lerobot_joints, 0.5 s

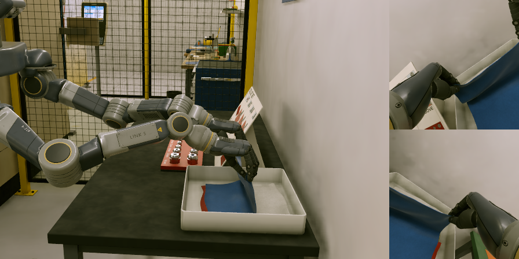R joints 20 73 -58 49 29 -42 29, 806 -184 140, 44 1 -90, 90 2 44, 0, tips 14 40 125, 21 51 126, 4 50 125, -12 47 121, -27 49 110. L joints -2 72 -49 42 8 -48 43, 796 24 132, 44 -1 -90, -90 2 -44, 0, tips 16 -42 125, 23 -53 127, 5 -50 126, -13 -47 122, -28 -49 109. Torso joints 538. Base. Camera 681 -1220 554, -2 96 -27, 100 3 2
{"right_j1.pos": 19.8, "right_j2.pos": 72.8, "right_j3.pos": -57.6, "right_j4.pos": 48.9, "right_j5.pos": 29.5, "right_j6.pos": -41.9, "right_j7.pos": 28.5, "right_grip.pos": 0, "right_thumb_x.pos": 14.4, "right_thumb_y.pos": 40.4, "right_thumb_z.pos": 125.0, "right_index_x.pos": 21.4, "right_index_y.pos": 50.7, "right_index_z.pos": 125.8, "right_middle_x.pos": 4.1, "right_middle_y.pos": 50.0, "right_middle_z.pos": 125.2, "right_ring_x.pos": -12.3, "right_ring_y.pos": 47.2, "right_ring_z.pos": 121.4, "right_little_x.pos": -27.3, "right_little_y.pos": 49.3, "right_little_z.pos": 109.5, "left_j1.pos": -2.2, "left_j2.pos": 71.7, "left_j3.pos": -48.5, "left_j4.pos": 41.7, "left_j5.pos": 7.8, "left_j6.pos": -48.1, "left_j7.pos": 43.4, "left_grip.pos": 0, "left_thumb_x.pos": 15.6, "left_thumb_y.pos": -42.4, "left_thumb_z.pos": 124.9, "left_index_x.pos": 22.6, "left_index_y.pos": -53.3, "left_index_z.pos": 126.6, "left_middle_x.pos": 4.7, "left_middle_y.pos": -49.9, "left_middle_z.pos": 125.5, "left_ring_x.pos": -12.6, "left_ring_y.pos": -47.0, "left_ring_z.pos": 121.8, "left_little_x.pos": -28.1, "left_little_y.pos": -49.2, "left_little_z.pos": 109.4, "t1.pos": 537.9, "forward.pos": 0.0, "left.pos": 0.0, "turn_left.pos": 0.0}

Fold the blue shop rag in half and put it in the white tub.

{"right_j1.pos": 19.7, "right_j2.pos": 73.0, "right_j3.pos": -57.5, "right_j4.pos": 48.6, "right_j5.pos": 29.8, "right_j6.pos": -41.8, "right_j7.pos": 28.2, "right_grip.pos": 0, "right_thumb_x.pos": 16.8, "right_thumb_y.pos": 58.0, "right_thumb_z.pos": 118.6, "right_index_x.pos": 20.0, "right_index_y.pos": 40.3, "right_index_z.pos": 121.9, "right_middle_x.pos": 4.5, "right_middle_y.pos": 46.4, "right_middle_z.pos": 123.5, "right_ring_x.pos": -12.3, "right_ring_y.pos": 47.2, "right_ring_z.pos": 121.4, "right_little_x.pos": -27.4, "right_little_y.pos": 49.9, "right_little_z.pos": 109.5, "left_j1.pos": -2.1, "left_j2.pos": 71.7, "left_j3.pos": -48.5, "left_j4.pos": 41.9, "left_j5.pos": 7.7, "left_j6.pos": -48.1, "left_j7.pos": 43.5, "left_grip.pos": 0, "left_thumb_x.pos": 16.4, "left_thumb_y.pos": -59.2, "left_thumb_z.pos": 118.6, "left_index_x.pos": 20.4, "left_index_y.pos": -40.9, "left_index_z.pos": 122.4, "left_middle_x.pos": 4.4, "left_middle_y.pos": -46.7, "left_middle_z.pos": 123.6, "left_ring_x.pos": -12.6, "left_ring_y.pos": -47.2, "left_ring_z.pos": 121.8, "left_little_x.pos": -27.5, "left_little_y.pos": -49.5, "left_little_z.pos": 109.4, "t1.pos": 537.9, "forward.pos": 0.1, "left.pos": 0.0, "turn_left.pos": 0.0}
